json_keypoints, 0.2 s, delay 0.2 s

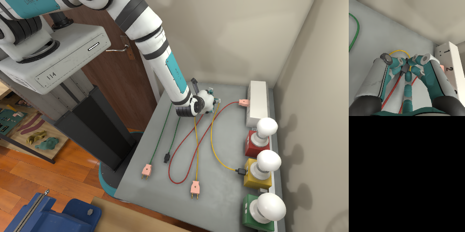R 562 323 60, 6 80 -60, 93 -26 -25, 23, tips 0 -18 144, 17 -6 144, 10 15 144, -10 20 145, -19 -10 145. Camera 743 -192 633, -40 48 -78, 86 48 -15
{"arm": {"points": [554.9, 227.3, 132.4, 541.9, 328.3, 65.4, 581.8, 317.4, 54.8], "thumb": [0.0, -17.8, 144.3], "index": [17.2, -5.7, 143.7], "middle": [10.2, 14.5, 143.5], "ring": [-9.8, 20.3, 145.2], "little": [-19.2, -10.2, 145.0]}}

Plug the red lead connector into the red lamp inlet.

{"arm": {"points": [554.1, 211.1, 150.2, 559.1, 312.2, 82.8, 594.0, 296.1, 72.9], "thumb": [0.0, -18.5, 144.8], "index": [17.3, -5.8, 143.6], "middle": [10.7, 15.2, 143.5], "ring": [-10.6, 14.8, 143.6], "little": [-16.4, -4.9, 142.9]}}
